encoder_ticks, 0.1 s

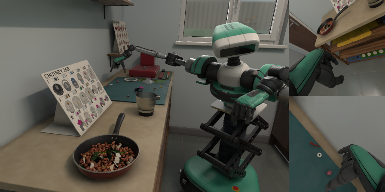R joints 70 97 -37 55 87 -64 -10, 424 -803 915, -1 -11 -99, 85 -52 5, 71, tips 15 -12 123, 15 106 124, 6 43 74, -9 40 66, -21 39 59. L joints 43 69 4 129 82 -89 15, 475 272 912, 0 -1 -100, -90 43 0, 22, tips 15 -21 124, 15 -73 126, 6 -43 74, -10 -40 66, -21 -39 59. Torso joints 103. Base. Camera 1206 612 1244, -57 -76 -32, -81 59 3
2845,3151,1625,2679,3034,1320,1931,71,15,-12,123,15,106,124,6,43,74,-9,40,66,-21,39,59,2542,2828,2098,3513,2982,1030,2213,22,15,-21,124,15,-73,126,6,-43,74,-10,-40,66,-21,-39,59,103,0,0,2048

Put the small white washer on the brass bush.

2839,3139,1617,2675,3031,1336,1936,59,15,-2,124,15,95,125,6,43,74,-9,40,66,-21,40,58,2543,2827,2096,3513,2982,1031,2213,22,15,-21,124,16,-73,126,6,-44,74,-10,-40,66,-21,-39,58,103,0,0,2048
